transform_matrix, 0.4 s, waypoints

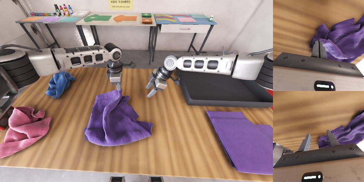R 507 -70 86, 2 42 -91, -100 -5 -4, 54. L 515 99 106, -1 0 -100, -100 -6 1, 2. Base. Head 0 48. Camera 119 0 520, 67 0 -74, 0 -100 0
right matrix: 0.059 -0.998 0.017 0.507 -0.906 -0.047 0.420 -0.070 -0.419 -0.040 -0.907 0.086; gripper: 0.054
left matrix: 0.059 -0.998 -0.005 0.515 -0.998 -0.059 0.003 0.099 -0.004 0.005 -1.000 0.106; gripper: 0.002
base: 0.000 0.000 0.000
head: 0.001 0.839

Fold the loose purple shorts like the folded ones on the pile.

right matrix: 0.059 -0.998 0.017 0.507 -0.906 -0.047 0.420 -0.070 -0.419 -0.040 -0.907 0.087
left matrix: 0.059 -0.998 -0.004 0.514 -0.998 -0.059 0.002 0.067 -0.002 0.004 -1.000 0.075; gripper: 0.001
